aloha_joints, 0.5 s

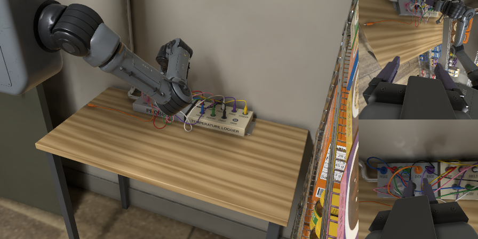R joints 30 35 -28 90 -61 -51 82, 599 -259 140, 50 7 -87, 15 -99 1, 26. L joints 37 63 -23 136 -74 18 138, 350 145 373, 3 -73 -68, -32 -65 69, 94. Torso joints 567. Base. Camera -647 -811 844, 77 33 -54, 39 -92 0
[0.649, 1.107, -0.403, 2.365, -1.291, 0.313, 2.403, 1.00, 0.516, 0.610, -0.490, 1.571, -1.072, -0.895, 1.426, 0.28, 0.567, 0.000, 0.000, 0.000]

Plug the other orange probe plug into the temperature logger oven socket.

[0.649, 1.108, -0.403, 2.365, -1.291, 0.313, 2.403, 1.00, 0.511, 0.770, -0.503, 1.868, -1.202, -0.720, 0.993, 0.28, 0.567, 0.000, 0.000, 0.000]
